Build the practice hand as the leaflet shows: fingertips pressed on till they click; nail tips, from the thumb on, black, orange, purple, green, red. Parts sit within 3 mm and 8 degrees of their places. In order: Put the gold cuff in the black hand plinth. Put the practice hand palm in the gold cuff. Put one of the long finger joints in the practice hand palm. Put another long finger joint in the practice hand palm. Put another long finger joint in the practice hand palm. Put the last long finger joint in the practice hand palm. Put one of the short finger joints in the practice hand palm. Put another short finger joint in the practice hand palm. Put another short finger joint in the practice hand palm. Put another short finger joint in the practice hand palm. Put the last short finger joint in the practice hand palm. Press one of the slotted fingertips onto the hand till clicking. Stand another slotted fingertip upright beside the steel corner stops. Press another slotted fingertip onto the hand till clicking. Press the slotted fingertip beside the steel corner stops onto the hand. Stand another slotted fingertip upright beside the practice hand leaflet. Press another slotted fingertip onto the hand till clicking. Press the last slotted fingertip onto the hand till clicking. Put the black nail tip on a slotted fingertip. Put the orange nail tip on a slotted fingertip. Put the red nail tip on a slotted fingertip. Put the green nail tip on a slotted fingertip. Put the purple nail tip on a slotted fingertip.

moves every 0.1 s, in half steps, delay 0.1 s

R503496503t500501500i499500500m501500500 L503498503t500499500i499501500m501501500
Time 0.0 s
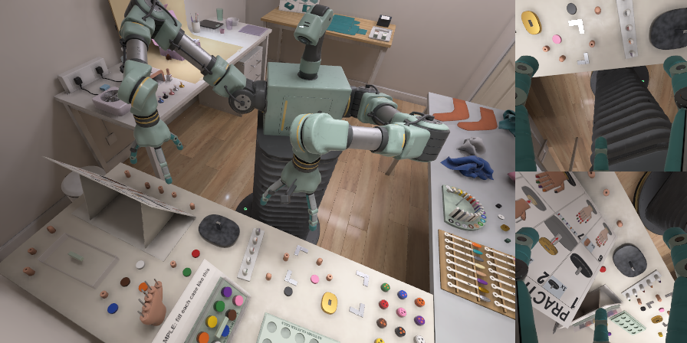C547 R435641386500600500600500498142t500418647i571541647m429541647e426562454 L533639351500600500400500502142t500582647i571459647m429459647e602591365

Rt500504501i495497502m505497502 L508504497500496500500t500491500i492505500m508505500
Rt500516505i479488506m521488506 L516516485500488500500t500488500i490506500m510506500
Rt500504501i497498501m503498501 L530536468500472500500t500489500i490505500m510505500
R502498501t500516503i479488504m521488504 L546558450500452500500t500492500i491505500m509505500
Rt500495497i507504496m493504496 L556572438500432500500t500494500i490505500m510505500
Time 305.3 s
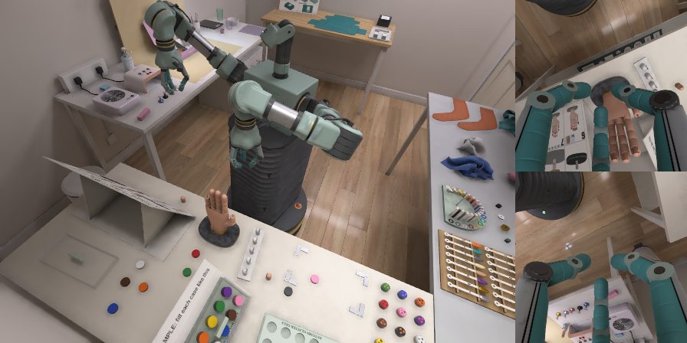C547 R428631476500600500401500485028t500478647i519511647m481511646e417589544 L496650397501600500593499464027t500522647i519489647m481489647e564610383

L391574507500546503500
L391572507500546503500
L391574507499546502500
L391574507499546502500
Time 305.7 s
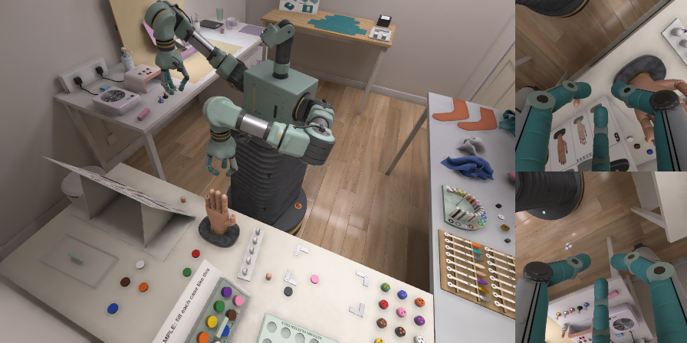C547 R428631476500600500401500485028t500478647i519511647m481511646e417589544 L478663398500600500581500441027t500522647i519489647m481489647e548616383

L390574505499546502500
L390574505499544502500
L390576505499542502500
L391578507499538502500
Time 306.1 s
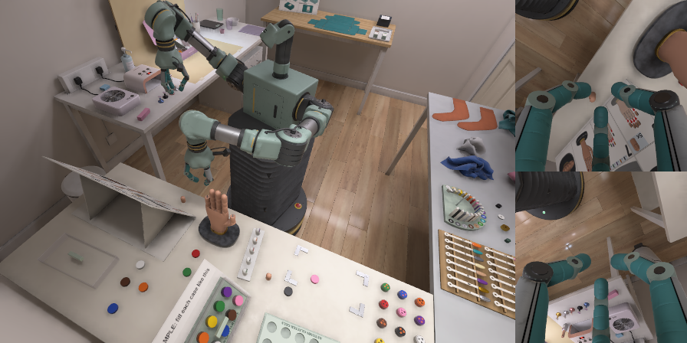C547 R428631476500600500401500485028t500478647i519511647m481511646e417589544 L459675399501600500563500422027t500522647i519489647m481489647e531622388

L397578506499534502500
L410576507499530502500
L436568503499522502500
L461554503500514503500
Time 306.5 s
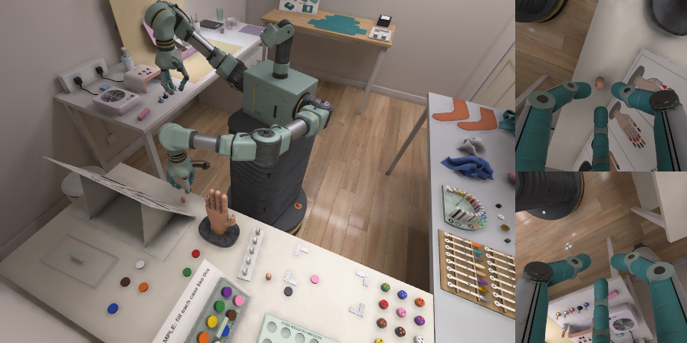C547 R428631476501600500401500485028t500478647i519511647m481511646e417589544 L443688399501600500547500412027t500522647i519489647m481489647e515630397

L483532501
hold
hold
L503500500500500500500
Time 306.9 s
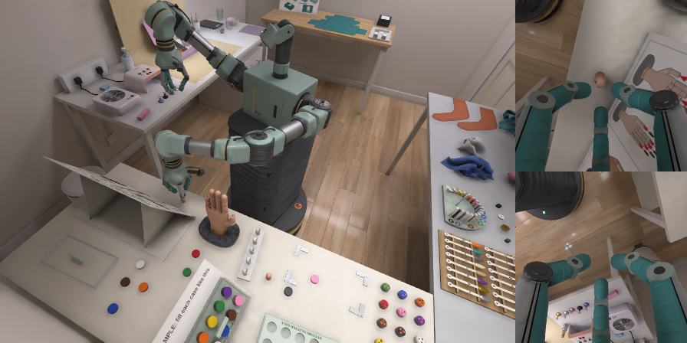C547 R428631476500600500401500485028t500478647i519511647m481511646e417589544 L439694400500600500543500410027t500522647i519489647m481489647e510634400

hold
hold
hold
L506478502500496500500
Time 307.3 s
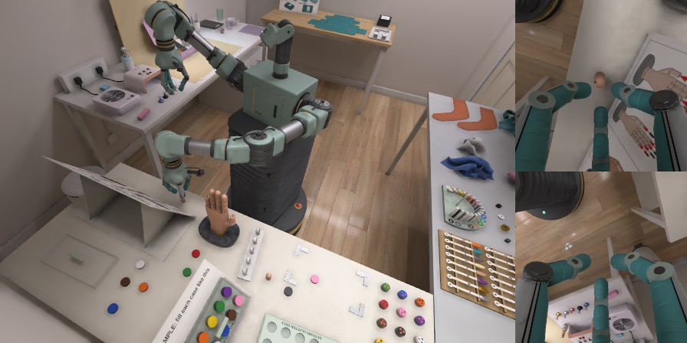C547 R428631476501600500401500485028t500478647i519511647m481511646e417589544 L439694399500600500543500410027t500522647i519489647m481489647e510635400

L509456502500492500500
L513424503500484500500
L521400503500478500500
L536382502500470500500
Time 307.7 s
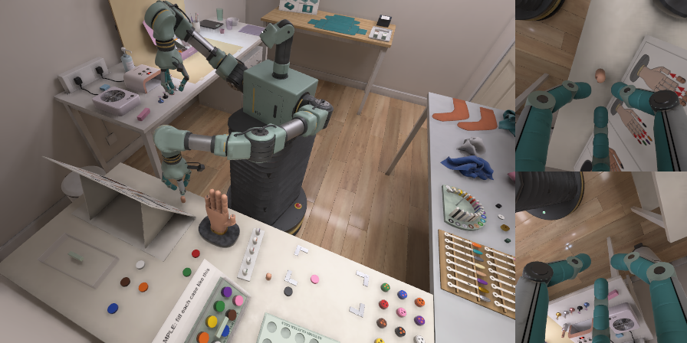C547 R428631476501600500401501485028t500478647i519511647m481511646e417589544 L440687400500600500548500412027t500522647i519489647m481489647e510631400

L551376499500464500500
L574386497500458500500
L596404493500454500500
L617434490500450500500
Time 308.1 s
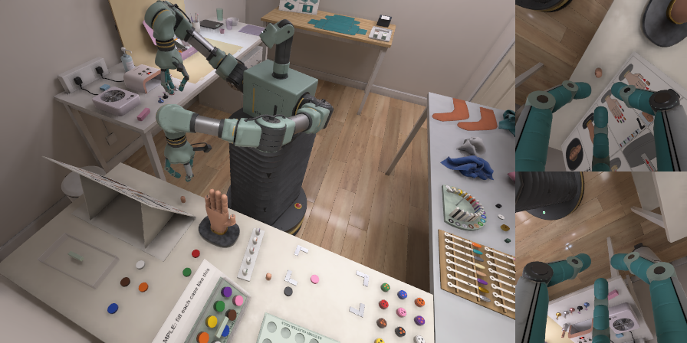C547 R428631476501600500401501485028t500478647i519511647m481511646e417589544 L448668400500600500565500424027t500522647i519489647m481489647e517619398

L631464486500448500500e611494435
L636492480500446500500
L638512474501444498500
L635522466501442498500
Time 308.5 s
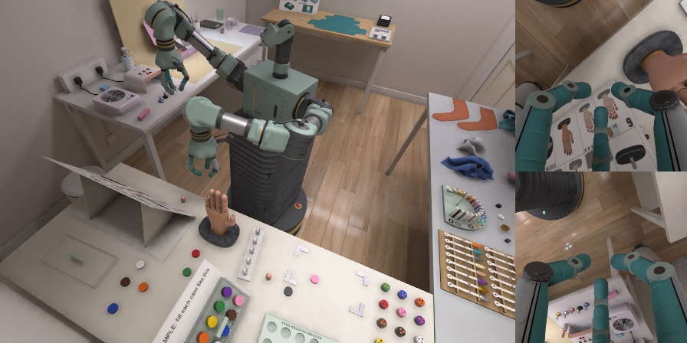C547 R428631476501600500401500485028t500478647i519511647m481511646e417589544 L468662397500600499584500446027t500522647i519489647m481489647e535616388

L632526458501440498500
L626528445500438500500
L620530432500438500500
L610532418500438500500
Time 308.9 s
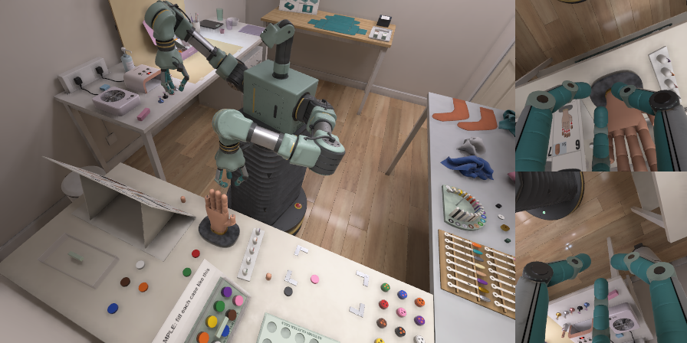C547 R428631476501600500401501485028t500478647i519511647m481511646e417589544 L490667390500600500597500477027t500522647i519489647m481489647e555621380

L601532407501440498500
L589530400501440498500
L578528391500442500500
L568528384500444500500
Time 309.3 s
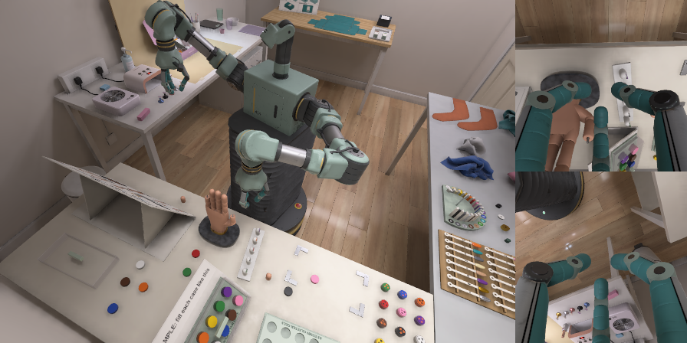C547 R428631476500600500401500485028t500478647i519511647m481511646e417589544 L506672374500600500599500512027t500522647i519489647m481489647e573627377

L559528377498444499500
L549528373498448499500
L543528371498450499500
L537532371498454499500
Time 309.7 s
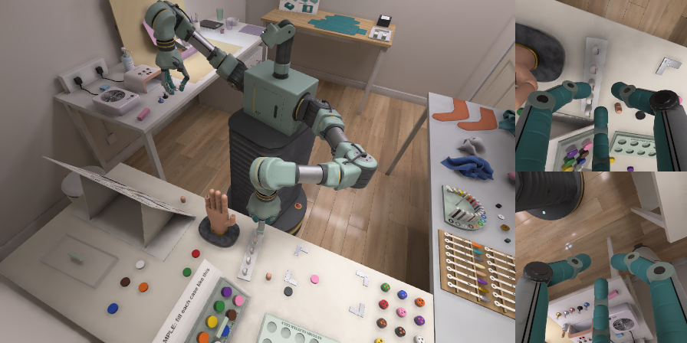C547 R428631476500600500401500485028t500478647i519511647m481511646e417589544 L515677354500600501591500542027t500522647i519489647m481489647e581630377

L535540374497456500500
L529554387497462500500
L524566405497468500500
L516566435498476499500
